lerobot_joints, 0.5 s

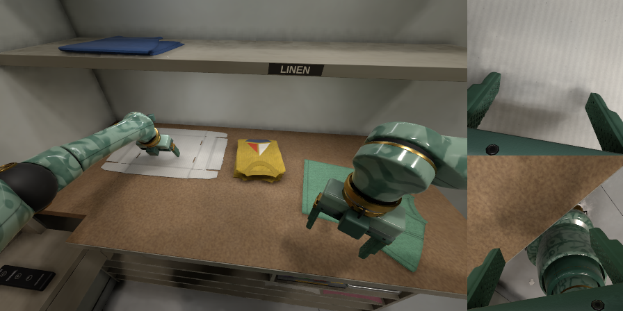R joints 109 50 -96 133 -119 105 -101, 379 -180 141, 0 0 -100, -50 -87 0, 90. L joints 82 35 -74 52 84 -67 37, 729 342 30, 47 0 -89, 0 -100 0, 91. Torso joints 257. Base. Head 6 40. Camera 185 8 501, 76 7 -65, 10 -100 0
{"right_j1.pos": 109.3, "right_j2.pos": 49.8, "right_j3.pos": -95.8, "right_j4.pos": 132.5, "right_j5.pos": -119.0, "right_j6.pos": 105.0, "right_j7.pos": -100.6, "right_grip.pos": 82, "left_j1.pos": 81.9, "left_j2.pos": 34.5, "left_j3.pos": -74.3, "left_j4.pos": 52.2, "left_j5.pos": 84.5, "left_j6.pos": -67.2, "left_j7.pos": 37.4, "left_grip.pos": 82, "t1.pos": 257.1, "forward.pos": 0.0, "left.pos": 0.0, "turn_left.pos": 0.0, "pan.pos": 5.6, "tilt.pos": 40.2}

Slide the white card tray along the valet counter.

{"right_j1.pos": 109.3, "right_j2.pos": 49.8, "right_j3.pos": -95.8, "right_j4.pos": 132.5, "right_j5.pos": -119.0, "right_j6.pos": 105.0, "right_j7.pos": -100.6, "right_grip.pos": 82, "left_j1.pos": 81.6, "left_j2.pos": 34.2, "left_j3.pos": -74.3, "left_j4.pos": 51.6, "left_j5.pos": 84.3, "left_j6.pos": -66.7, "left_j7.pos": 37.0, "left_grip.pos": 82, "t1.pos": 257.1, "forward.pos": 0.1, "left.pos": 0.0, "turn_left.pos": 0.0, "pan.pos": 5.6, "tilt.pos": 40.2}
